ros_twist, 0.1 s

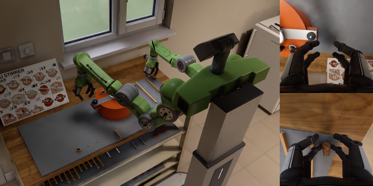R 704 -181 39, 0 0 -100, 17 -98 0, 37, tips 19 -27 147, 18 26 147, -18 19 149, -18 -20 149. L 578 415 201, 0 0 -100, -4 100 0, 37, tips 18 26 147, 18 -26 147, -18 -27 147, -18 26 147. Base. Camera -628 958 1367, 59 -47 -65, -57 -82 7

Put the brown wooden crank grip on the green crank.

right_twist: {linear: {x: -0.001, y: 0.003, z: 0.069}, angular: {x: 0.00, y: 0.00, z: 0.00}}
right_gripper: {position: 0.037}
right_thumb: {thumb_x: 0.000, thumb_y: 0.000, thumb_z: 0.000}
right_index: {index_x: 0.000, index_y: 0.000, index_z: 0.000}
right_middle: {middle_x: 0.000, middle_y: 0.000, middle_z: 0.000}
right_ring: {ring_x: 0.000, ring_y: 0.000, ring_z: 0.000}
left_twist: {linear: {x: 0.000, y: 0.000, z: 0.000}, angular: {x: 0.00, y: 0.00, z: 0.00}}
left_gripper: {position: 0.037}
left_thumb: {thumb_x: 0.000, thumb_y: 0.000, thumb_z: 0.000}
left_index: {index_x: 0.000, index_y: 0.000, index_z: 0.000}
left_middle: {middle_x: 0.000, middle_y: 0.000, middle_z: 0.000}
left_ring: {ring_x: 0.000, ring_y: 0.000, ring_z: 0.000}
cmd_vel: {linear: {x: 0.000, y: 0.000}, angular: {z: 0.00}}
